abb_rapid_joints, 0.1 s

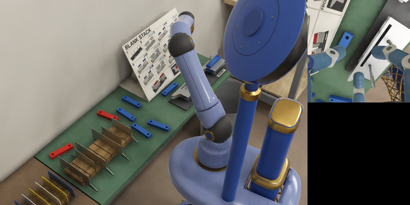R joints 15 37 -52 89 32 67 117, 384 -382 145, 3 -2 -100, -98 18 -3, 44, tips 0 -30 147, 26 15 147, -26 15 147. Torso joints 517. Base. Camera -226 1026 1379, 34 -63 -70, -88 -47 -1
MoveAbsJ [15.0,36.6,-51.8,89.4,31.7,67.2,117.3], vmax, fine, tool0;
g_MoveTo 43.6;
Set_thumb [0.0,-29.7,146.9];
Set_index [25.6,15.1,146.7];
Set_middle [-26.0,15.0,146.6];
Set_torso [516.5];
Set_base [0.0,0.0,0.0];

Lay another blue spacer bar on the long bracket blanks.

MoveAbsJ [9.6,37.0,-51.2,94.1,32.1,63.6,120.9], vmax, fine, tool0;
g_MoveTo 44.1;
Set_index [26.0,15.4,146.8];
Set_middle [-26.4,15.1,146.7];
Set_base [0.1,0.1,0.0];
